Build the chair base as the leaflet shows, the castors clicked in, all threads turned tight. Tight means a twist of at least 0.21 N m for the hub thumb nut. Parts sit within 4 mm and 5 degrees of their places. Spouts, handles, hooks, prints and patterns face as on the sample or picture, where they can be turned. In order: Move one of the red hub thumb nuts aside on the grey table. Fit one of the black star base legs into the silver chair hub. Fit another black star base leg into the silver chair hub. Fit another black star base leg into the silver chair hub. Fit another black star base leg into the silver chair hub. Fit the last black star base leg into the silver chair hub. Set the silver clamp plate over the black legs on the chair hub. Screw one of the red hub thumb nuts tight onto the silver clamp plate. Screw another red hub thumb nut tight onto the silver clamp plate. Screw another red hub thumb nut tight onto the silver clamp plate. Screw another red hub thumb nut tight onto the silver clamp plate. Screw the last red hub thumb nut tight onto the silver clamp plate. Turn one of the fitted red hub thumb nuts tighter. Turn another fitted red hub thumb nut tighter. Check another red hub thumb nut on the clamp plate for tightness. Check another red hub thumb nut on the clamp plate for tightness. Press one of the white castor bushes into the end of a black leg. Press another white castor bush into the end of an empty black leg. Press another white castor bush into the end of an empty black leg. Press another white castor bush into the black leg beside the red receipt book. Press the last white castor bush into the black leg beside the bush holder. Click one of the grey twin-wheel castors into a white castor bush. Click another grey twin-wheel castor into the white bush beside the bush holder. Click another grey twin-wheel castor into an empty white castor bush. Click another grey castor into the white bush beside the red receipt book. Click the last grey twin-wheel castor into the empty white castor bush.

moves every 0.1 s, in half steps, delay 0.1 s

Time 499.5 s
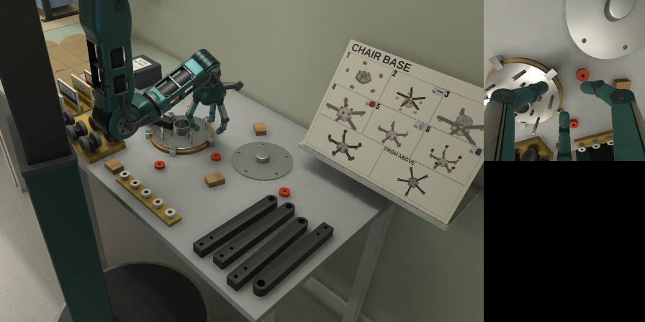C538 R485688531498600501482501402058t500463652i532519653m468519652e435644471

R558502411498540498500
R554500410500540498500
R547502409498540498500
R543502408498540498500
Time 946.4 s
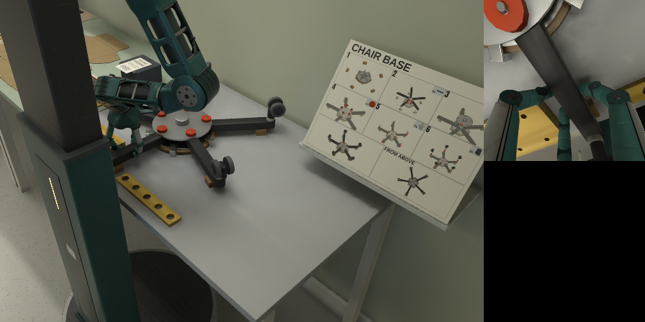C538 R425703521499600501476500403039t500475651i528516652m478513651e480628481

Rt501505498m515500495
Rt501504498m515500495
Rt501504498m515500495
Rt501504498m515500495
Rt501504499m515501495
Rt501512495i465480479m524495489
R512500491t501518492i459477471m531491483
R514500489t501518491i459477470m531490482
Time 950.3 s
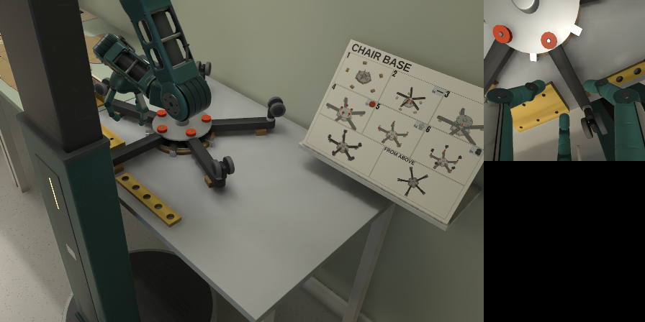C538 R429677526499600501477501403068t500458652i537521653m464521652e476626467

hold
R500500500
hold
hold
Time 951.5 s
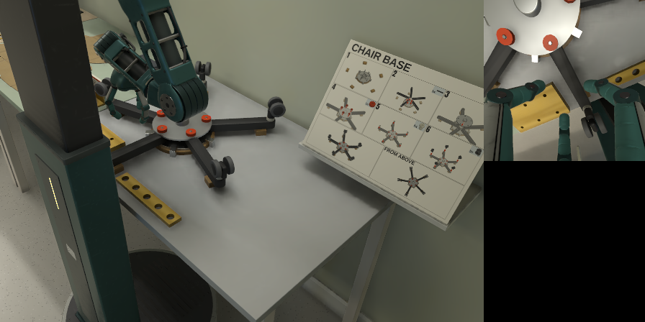C538 R429676527500600500477500403068t500458652i537521653m464521652e474627466

done
